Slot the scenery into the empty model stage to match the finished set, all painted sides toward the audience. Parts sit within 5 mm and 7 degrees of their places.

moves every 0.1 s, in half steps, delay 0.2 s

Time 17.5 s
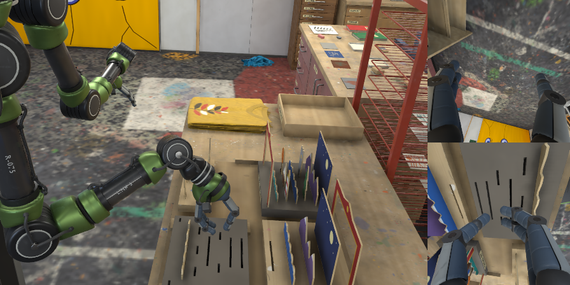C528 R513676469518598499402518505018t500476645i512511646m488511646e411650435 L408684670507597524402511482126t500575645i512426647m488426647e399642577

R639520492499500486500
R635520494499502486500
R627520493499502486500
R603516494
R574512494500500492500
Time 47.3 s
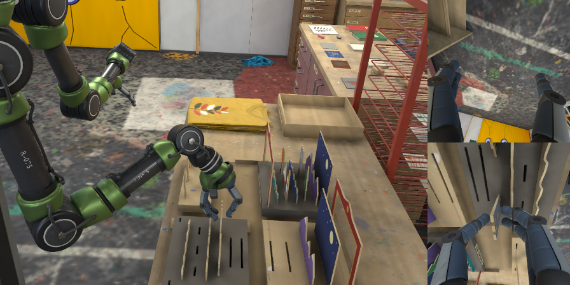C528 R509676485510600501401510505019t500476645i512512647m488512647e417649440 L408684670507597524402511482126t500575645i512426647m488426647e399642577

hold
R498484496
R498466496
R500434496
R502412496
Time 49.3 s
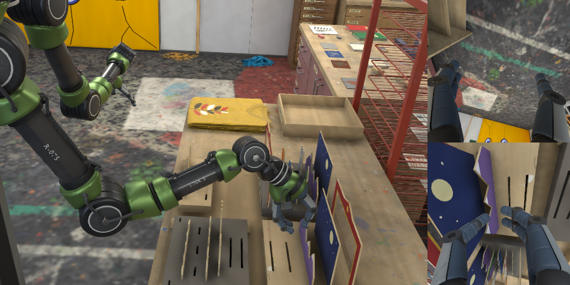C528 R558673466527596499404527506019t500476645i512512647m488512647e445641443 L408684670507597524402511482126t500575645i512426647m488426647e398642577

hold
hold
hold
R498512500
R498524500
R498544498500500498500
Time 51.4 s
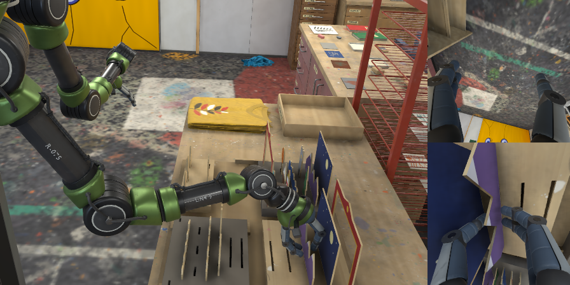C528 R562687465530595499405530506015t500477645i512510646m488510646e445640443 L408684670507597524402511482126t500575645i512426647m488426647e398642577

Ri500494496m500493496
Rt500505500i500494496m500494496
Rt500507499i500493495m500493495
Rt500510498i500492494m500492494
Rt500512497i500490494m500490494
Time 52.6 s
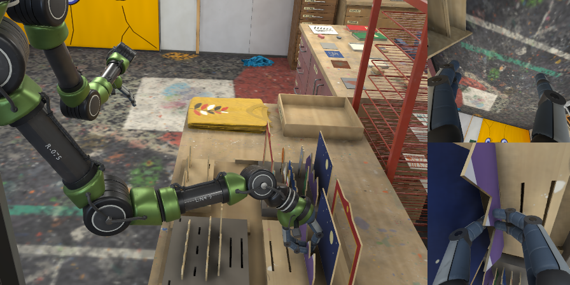C528 R562687465530595499405530506000t500484647i512498639m488498639e445641443 L408684670507597524402511482126t500575645i512426647m488426647e398642577

R492414498
R476400499
R450402501
R420434501
R394472504
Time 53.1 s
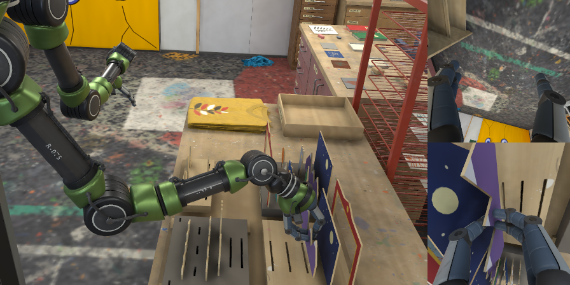C528 R561673465530595499405530506000t500484647i512498639m488498639e444641443 L408684670507597524402511482126t500575645i512426647m488426647e398642577

R380508503
R376530505
R378540503
R380544503
R386542503
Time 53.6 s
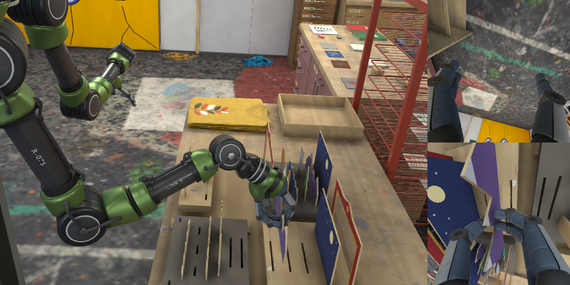C528 R538670466530595499405530506000t500484647i512498639m488498639e425648439 L407684670507597524402511482126t500575645i512426647m488426647e398642577

R396538504
R416530503
R440522501
R466512500
hold
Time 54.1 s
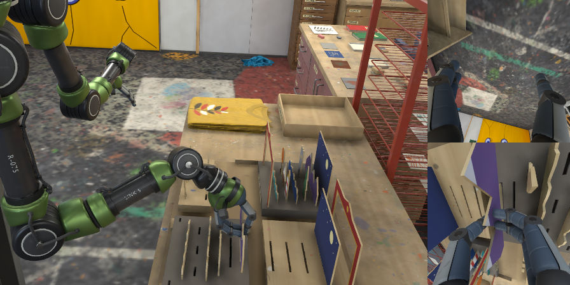C528 R517678467530595499405530505000t500484647i512498639m488498639e407650432 L407684670507597524402511482126t500575645i512426647m488426647e399642577

hold
hold
hold
R494504498500500498500
R494510498500500496500
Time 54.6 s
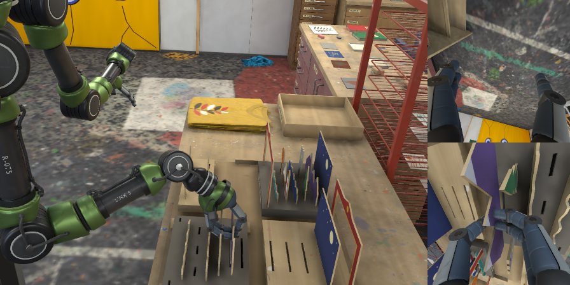C528 R514679467530595499405530506000t500484647i512498639m488498639e405650432 L408684670507597524402511482126t500575645i512426647m488426647e399642577

R494516500
R496516500
R498520498
R498524498
R498528498
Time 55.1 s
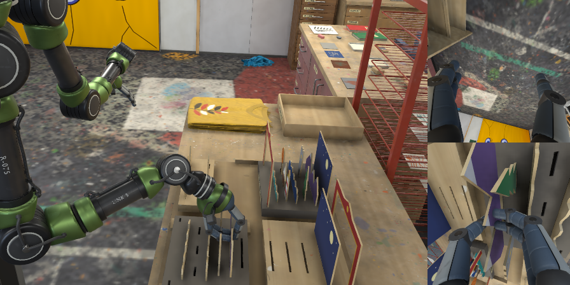C528 R514682468531595498405532506000t500484647i512498639m488498639e404650431 L408684670507597524402511482126t500575645i512426647m488426647e399642577

R498526498
R498518498
R498508498
hold
hold
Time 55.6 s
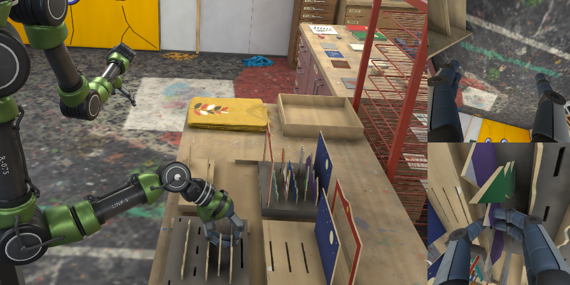C528 R514687468532595499405532506000t500483647i512498639m488498639e403650431 L408684670507597524402511482126t500575645i512426647m488426647e399642577

hold
Rt500491500i500508505m500508505
Rt500493498i500511505m500511505
Ri500511505m500511505
Rt500492499i500511505m500511505
Rt500497500i500505503m500505503
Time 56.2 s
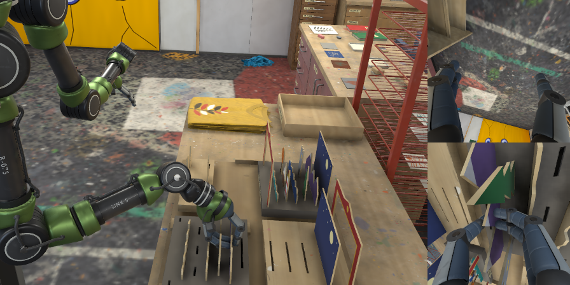C528 R514687468531595499405532506010t500478646i512505642m488505642e403650431 L408684670507597524402511482126t500575645i512426647m488426647e399642577

Rt500499501
Rt500502500i500500501m500500501
Rt500502500
hold
hold
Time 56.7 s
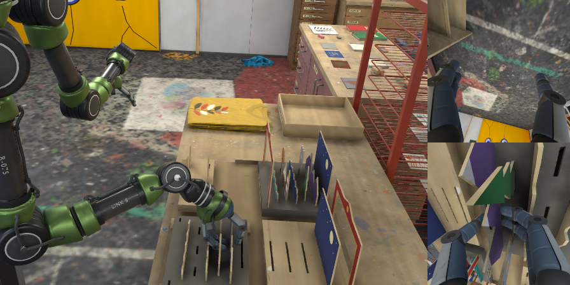C528 R514687468531595499405532506020t500475646i512512646m488511646e403650431 L408684670507597524402511482126t500575645i512426647m488426647e399642577

hold
R498484498
R498464498
R498432500
R498406506
R495386520
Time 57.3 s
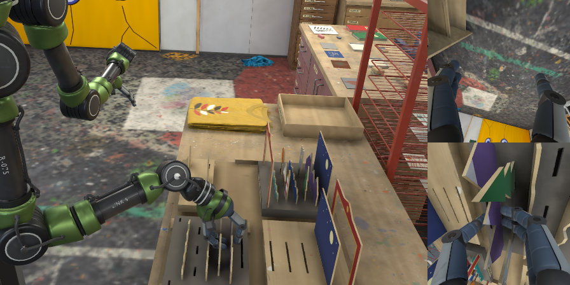C528 R514684468532595499405532506019t500476645i512511647m488511647e403650431 L408684670507597524402511482126t500575645i512426647m488426647e399642577

R494380540
R488392565
R485412591
R481442613502500508500
R479468625501500514500
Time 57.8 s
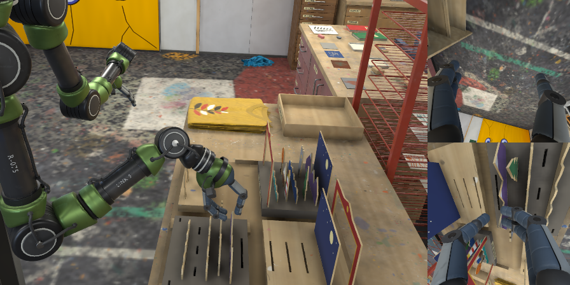C528 R512660477532595498405532505018t500476645i512511647m488511647e412650437 L408684670507597524402511482126t500575645i512426647m488426647e399642577

R478492631501500518500
R478508633501500516500
R478514631501500514500
R478518631503500512500
R478518631503500510500
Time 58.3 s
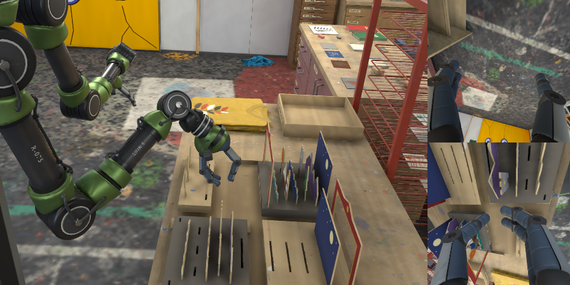C528 R509657502523597499403523506018t500476645i512511647m488511647e425646451 L408684670507597524402511482126t500575645i512426647m488426647e399642577

R478520633503500510500
R478518633501500510500
R478518631501500510500
R479518625501500510500
R479516615501500510500
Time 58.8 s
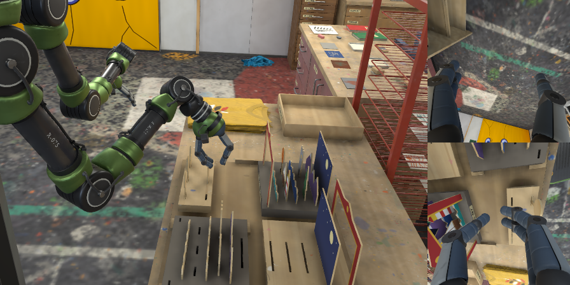C528 R505662530515599499401515506018t500476645i512511647m488511647e431639468 L408684670507597524402511482126t500575645i512426647m488426647e399642577

R483512593502500508500
R488508567
R492504536502500502500
R495500514
hold
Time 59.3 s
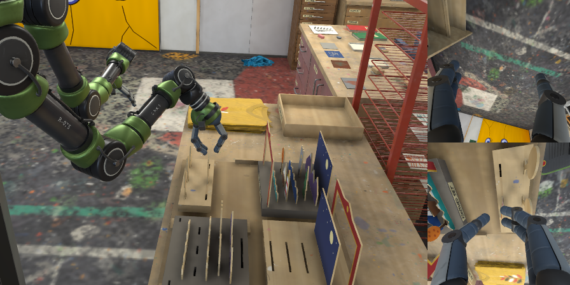C528 R501665551509600499401509506018t500476645i512511647m488511647e435631481 L408684670507597524402511482126t500575645i512426647m488426647e398642577

R498498498
hold
hold
R498510498
R498522498
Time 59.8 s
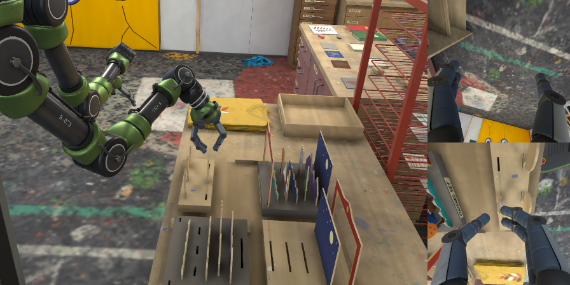C528 R501665552509600500401509506018t500476645i512511647m488511647e435631481 L408684670507597524402511482126t500575645i512426647m488426647e398642577

R498542498
R498554498
R498564498
R498566500
R498558498
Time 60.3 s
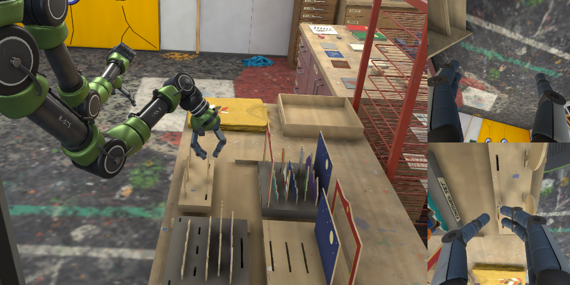C528 R501674552509600500401509506018t500476645i512511647m488511647e434632480 L408684670507597524402511482126t500575645i512426647m488426647e398642577

R498544498
R498526498
hold
hold
hold
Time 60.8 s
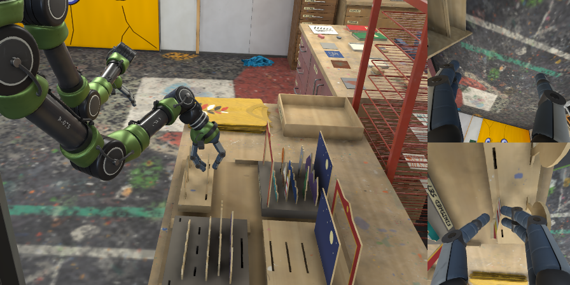C528 R501683553509600500401509506018t500476645i512511647m488511647e434632480 L408684670507597524402511482126t500575645i512426647m488426647e398642577

Rt500508500i500493498m500493498
Rt500508501
Rt500508501i500494498
Rt500508500
hold
Rt500505499
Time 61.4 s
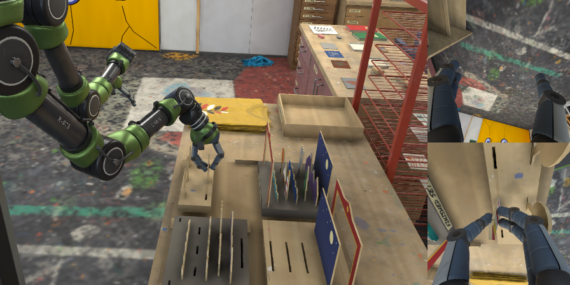C528 R501683553509600500401509506003t500485646i512505645m488505645e434632480 L408684670507597524402511482126t500575645i512426647m488426647e398642577

Rt500507498i500499499m500499499
Rt500509498i500498499m500498499
R498498498500498502500t500510497i500497498m500497498
Rt500510497i500495498m500495497
Rt500509496i500493497m500493496
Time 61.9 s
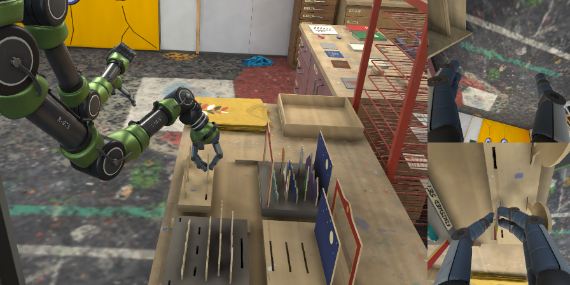C528 R501683553509600500401509506000t500489646i512506645m488506645e434632480 L408684670507597524402511482126t500575645i512426647m488426647e398642577

Ri500490496m500491495
hold
hold
R498482498
R498462498
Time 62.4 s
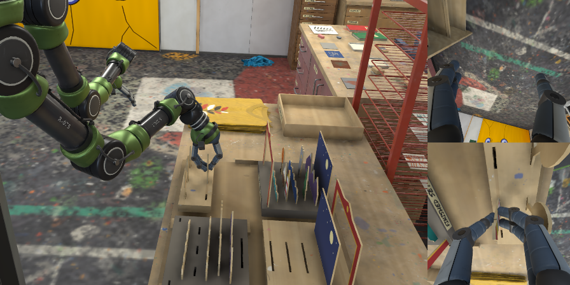C528 R501683553508600500400508506000t500489646i512505645m488506644e434632480 L408684670507597524402511482126t500575645i512426647m488426647e398642577

R498430496
R497406488
R496392466
R494396438
R492428403
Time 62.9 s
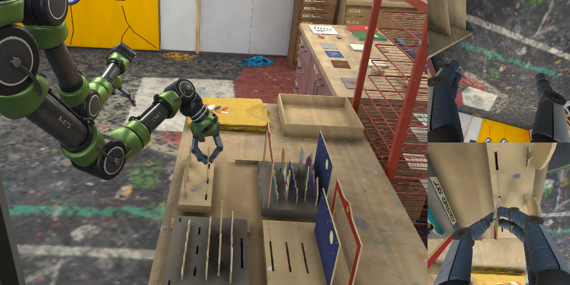C528 R501671552508600500400508505000t500489646i512505645m488506644e434632480 L408684670507597524402511482126t500575645i512426647m488426647e398642577

R491462381
R490496365
R488512361
R488520361
R488524361
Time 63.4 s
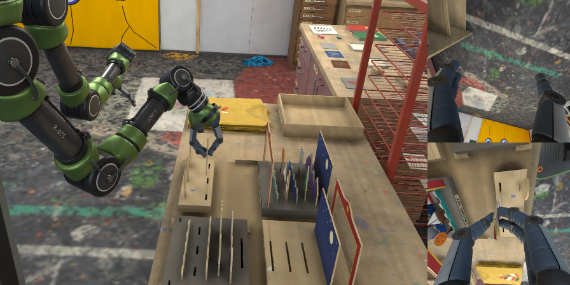C528 R499661528508600500401508505000t500489646i512505645m488506644e430641465 L408684670507597524402511482126t500575645i512426647m488426647e398642577

R488524361
R488524361
R488524361
R488524361
R488524361
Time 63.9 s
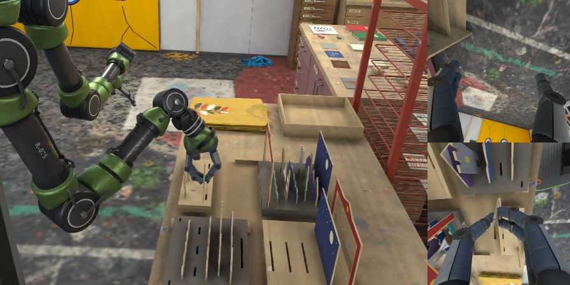C528 R497665503508600500400508505000t500489646i512505645m488506644e419648445 L408684670507597524402511482126t500575645i512426647m488426647e399642577

R488522363
R486522363
R488522363
R488522367
R489522377
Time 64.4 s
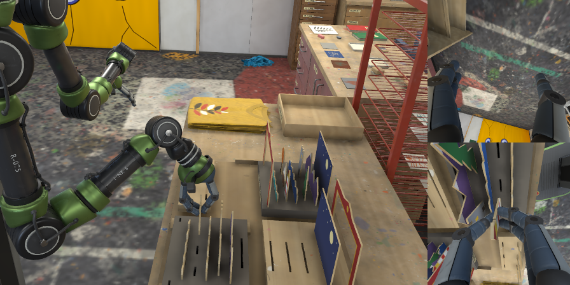C528 R495670474508600500400508505000t500489646i512505645m488506644e404650431 L408684670507597524402511482126t500575645i512426647m488426647e399642577

R490518401
R492512427
R496506458
R497502480
hold
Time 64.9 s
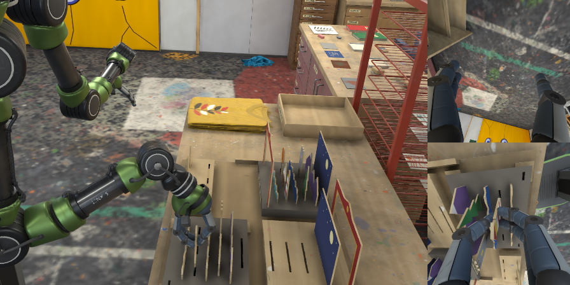C528 R493674453508600500400508505000t500489646i512505645m488506644e393649428 L408684670507597524402511482126t500575645i512426647m488426647e399642578

hold
R498504498498502498500
R498508498496504496500
R498512498
R498514498
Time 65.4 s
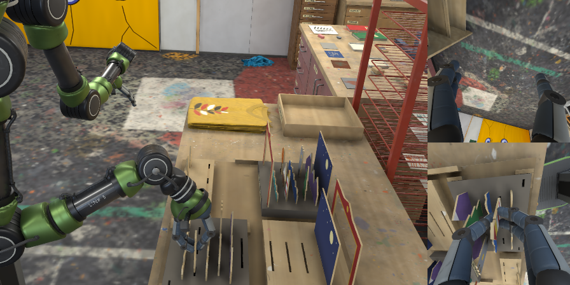C528 R493675451509600498401509507000t500489646i512505645m488506644e393649428 L408684670507597524402511482126t500575645i512426647m488426647e399642578

R498520496
R498526496
R498528496
R498526498
R498518498
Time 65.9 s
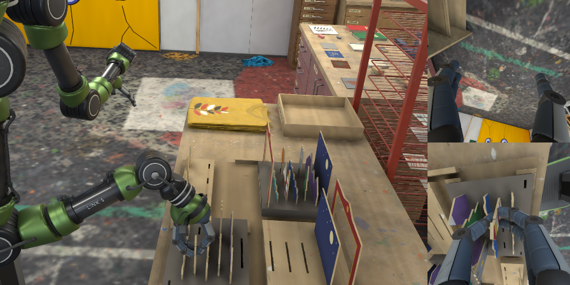C528 R493679451510599498401510507000t500489646i512505645m488506644e391649427 L408684670507597524402511482126t500575645i512426647m488426647e399642578

hold
R498502498
hold
hold
hold
Rt500492499i500506501m500506501
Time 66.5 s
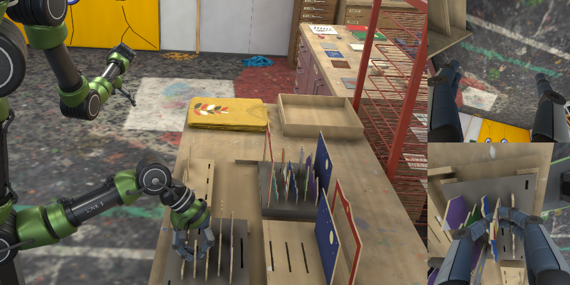C528 R493682451510599498401510507000t500489646i512505645m488506644e390649427 L408684670507597524402511482126t500575645i512426647m488426647e399642578

Rt500494498i500508502m500508502
Rt500494498i500509502m500509502
Rt500492500
Rt500496501i500501501m500501501
Rt500498501i500498500m500498501
Rt500501501
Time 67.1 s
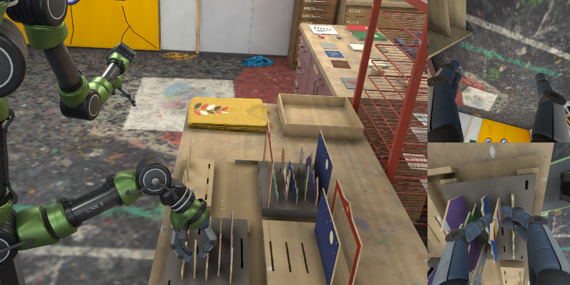C528 R493682451510599498401510507016t500480644i512513646m488514646e390649427 L408684670507597524402511482126t500575645i512426647m488426647e399642578

hold
Rt500501500
Rt500501500
hold
hold
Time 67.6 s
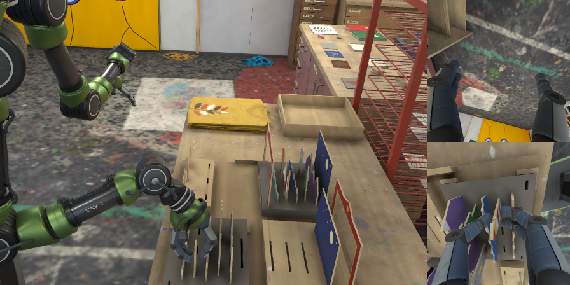C528 R493682451510599498401510507014t500480645i512511647m488512646e390649427 L408684670507597524402511482126t500575645i512426647m488426647e399642578

hold
hold
hold
hold
R498484498
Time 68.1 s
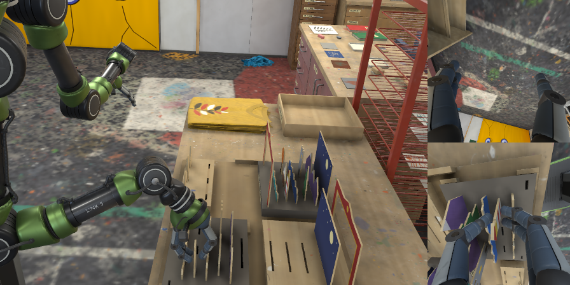C528 R493682451510599498401510507013t500481645i512511647m488512646e390649427 L408684670507597524402511482126t500575645i512426647m488426647e399642578

R498464498
R498430500
R498406506
R496390526
R495394554
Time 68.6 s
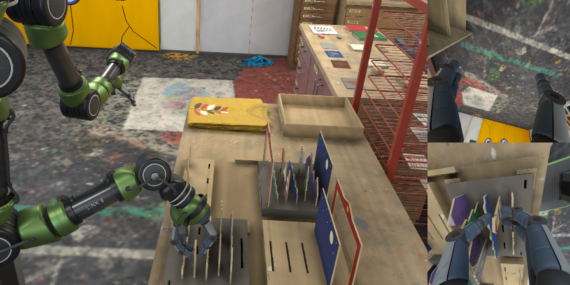C528 R493675451510599498401510507013t500481645i512511647m488512646e393649428 L408684670507597524402511482126t500575645i512426647m488426647e399642578

R493422588
R491454614
R491484628502500502500
R488500634
R488508636
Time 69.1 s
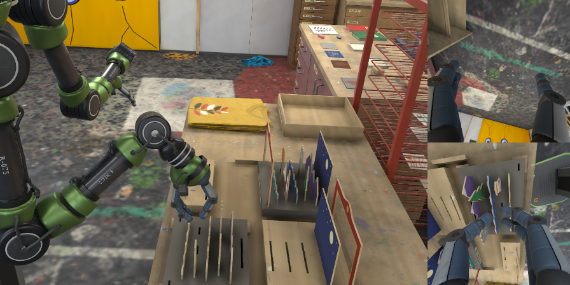C528 R492658467510599498401510507013t500481645i512511647m488512646e407650433 L408684670507597524402511482126t500575645i512426647m488426647e399642578

R488512636
R490512636
R490512636502498500500
R490512636
R490512636
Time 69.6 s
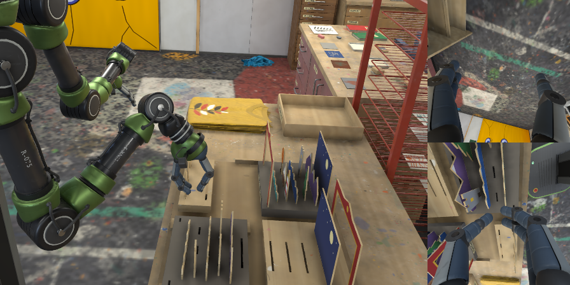C528 R490660495509600498401510507013t500481645i512511647m488512646e417649445 L408684670507597524402511482126t500575645i512426647m488426647e399642577

R490512636
R490510636
R488510636
R490510636
R490512636504500500500
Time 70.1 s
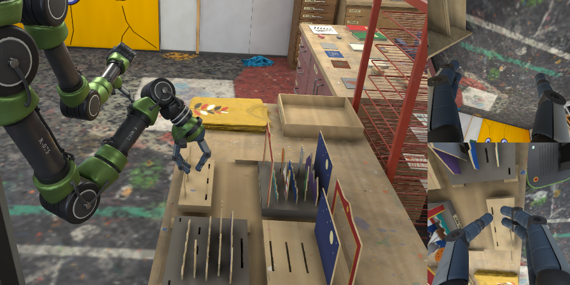C528 R489663524509600498401509506013t500481645i512511647m488512646e424643462 L408684670507597524402511482126t500575645i512426647m488426647e399642577

R490512636
R488512636
R488510634502498500500
R489512628
R491516618
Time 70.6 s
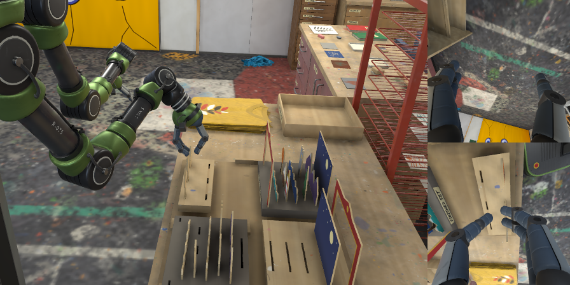C528 R487666556509600499401509507013t500481645i512511647m488512646e429632482 L408684670507597524402511482126t500575645i512426647m488426647e399642577

R493520592
R494522562
R496516530
hold
hold
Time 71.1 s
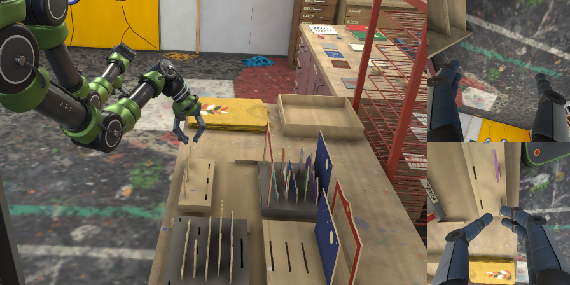C528 R486670574509600499401509506013t500481645i512511647m488512646e431620496 L408684670507597524402511482126t500575645i512426647m488426647e398642577

hold
hold
hold
R498512498
R498526498
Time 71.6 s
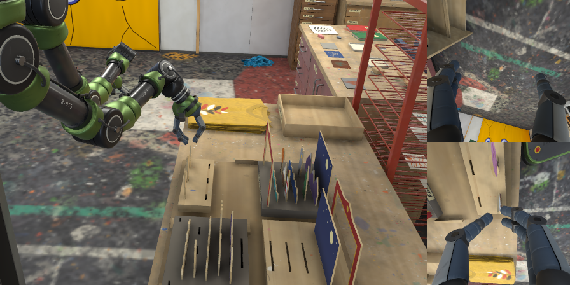C528 R486671575509600500401509506013t500481645i512511647m488512646e431620496 L408684670507597524402511482126t500575645i512426647m488426647e398642577

R498546498
R498558498
R498558498
R498548498
R498528498
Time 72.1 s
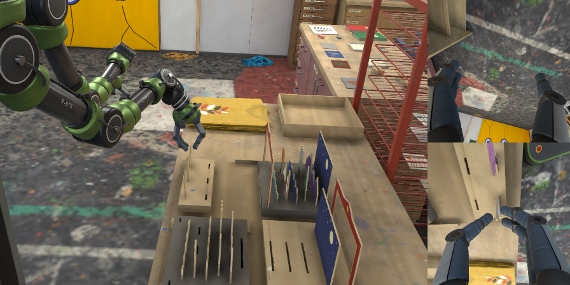C528 R486680575509600499401509506013t500481645i512511647m488512646e431620496 L408684670507597524402511482126t500575645i512426647m488426647e398642577

R498512498
hold
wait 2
Rt500508500i500493498m500493498
hold
hold
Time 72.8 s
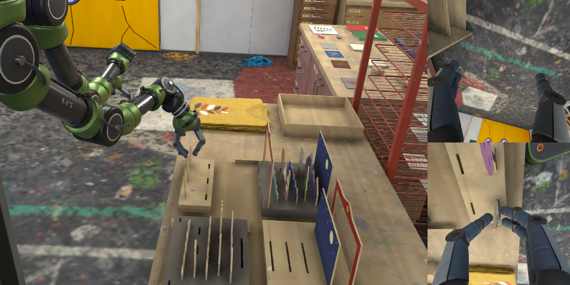C528 R486684575509600500401509506013t500481645i512511646m488512646e431619497 L408684670507597524402511482126t500575645i512426647m488426647e398642577

Rm500497499
Rt500504500i500497499m500497499
Rt500506499i500495498m500495498
Rt500507498i500494497m500494497
Rt500508497i500493496m500492496
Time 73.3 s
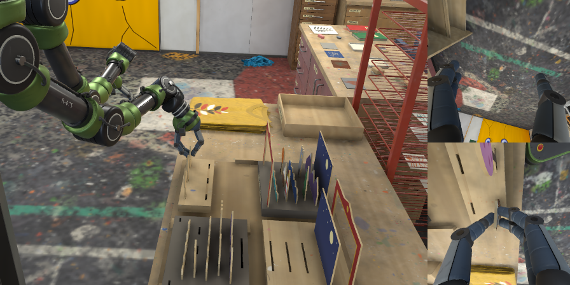C528 R486684575509600500401509506000t500488646i512506645m488506645e431619497 L408684670507597524402511482126t500575645i512426647m488426647e398642577

Ri500492496m500491496
Rt500509495i500492495m500491495
hold
hold
hold
hold
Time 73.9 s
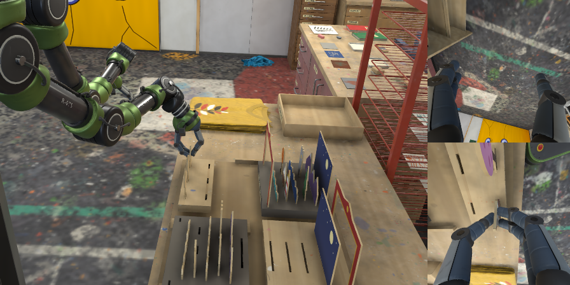C528 R486684575509600500401509506000t500488645i512505644m488504644e431619497 L408684670507597524402511482126t500575645i512426647m488426647e398642577

R498482498
R498460498
R498426496
R498398494
R499378484
R500370470
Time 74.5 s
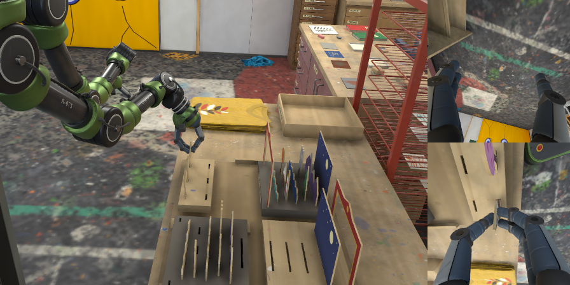C528 R486676575509600500401509506000t500488645i512505643m488504644e431620496 L408684670507597524402511482126t500575645i512426647m488426647e398642577

R501380442
R505398416
R507434388
R510468368
R508504360
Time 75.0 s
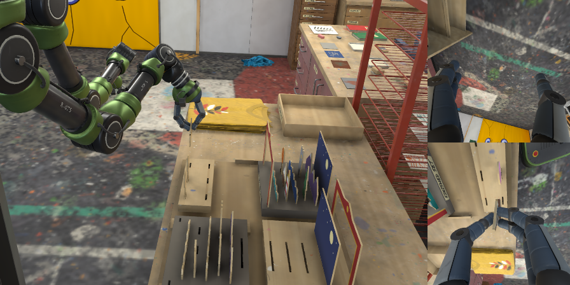C528 R487652566509600500401509506000t500488645i512504643m488504644e431626490 L408684670507597524402511482126t500575645i512426647m488426647e398642577

R510524358
R508538360
R510540360
R508542360
R508542362
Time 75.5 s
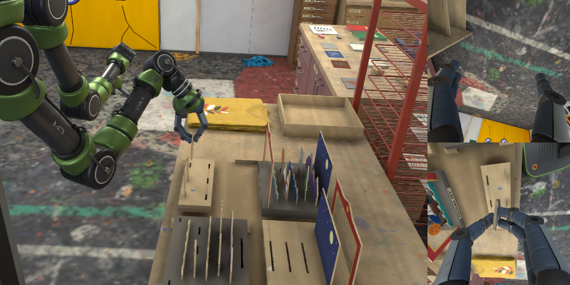C528 R489654538509600500401509506000t500488645i512504643m488504644e427640469 L408684670507597524402511482126t500575645i512426647m488426647e399642577

R508542362
R508542362
R510542362
R510542362
R510542362
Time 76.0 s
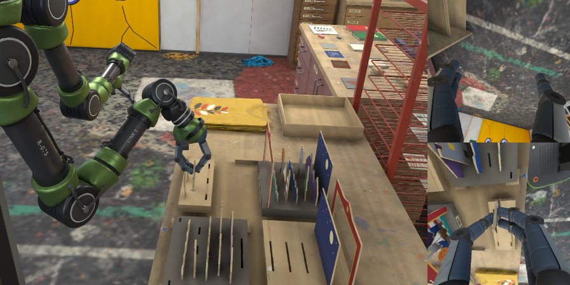C528 R491663509509600500401509506000t500488645i512504643m488504644e419648448 L408684670507597524402511482126t500575645i512426647m488426647e399642577

R508540362
R508540368
R507536376
R506530400
R502522426
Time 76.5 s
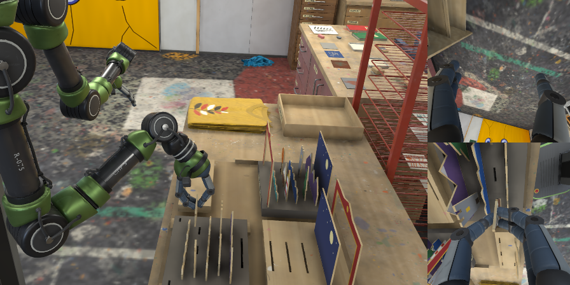C528 R493672482508600500401508506000t500488645i512504643m488504644e406650432 L408684670507597524402511482126t500575645i512426647m488426647e399642577

R500512458
hold
hold
hold
R498504498500500496500
